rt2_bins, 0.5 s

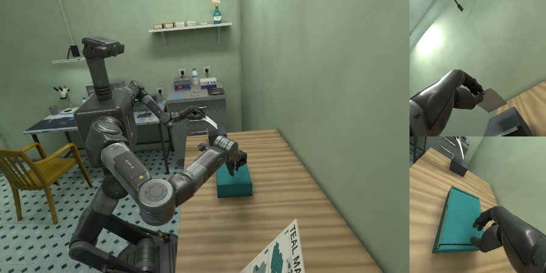R 475 -188 970, 7 10 -99, 55 83 12, 20, tips 15 29 124, 23 64 126, 6 64 126, -10 40 66, -22 39 60. L 433 317 1031, 88 -10 -47, -47 5 -88, 0, tips 15 -43 124, 24 -53 125, 6 -54 125, -10 -42 56, -22 -42 51. Base. Camera 255 -999 1548, 12 89 -44, 98 -17 -8

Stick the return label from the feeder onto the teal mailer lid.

0 128 127 128 128 128 128 202 128 128 128 128 128 128 128 128 128 128 128 128 128 128 128 129 46 147 128 128 128 255 128 128 128 128 128 128 128 128 128 128 128 128 128 128 128 128 128 128
